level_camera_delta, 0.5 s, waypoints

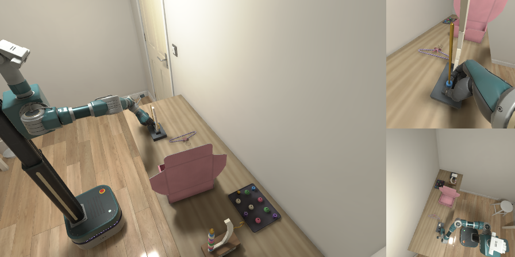R -322 929 1171, 49 84 25, 47 -1 -88, 11, tips 15 29 124, 15 65 125, 7 45 63, -10 43 56, -22 42 51. Base. Camera 1000, -2 65 76, 100 4 0

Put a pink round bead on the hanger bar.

R461482481500500500507t500495500i500504500m499499511r500498509l501498507 B500500500
